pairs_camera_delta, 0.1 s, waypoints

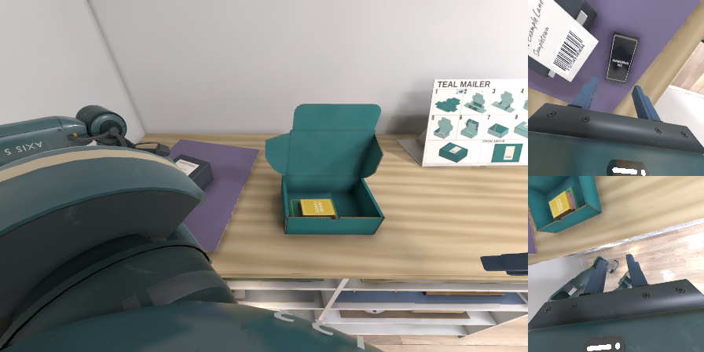R 368 137 309, -25 43 87, 96 22 17, 36. L -306 59 518, -1 75 67, 7 67 -74, 61. Base. Head 47 41. Camera 474, 0 -75 -66

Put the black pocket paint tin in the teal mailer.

R: position x=+0 y=+0 z=+0 | L: position x=+6 y=+21 z=+18 rotation rx=+0.2 ry=-0.3 rz=-0.4 grip=+11 | base forward=+0 left=-1 turn_left=+0.0 | head pan=-0.2 tilt=+0.0
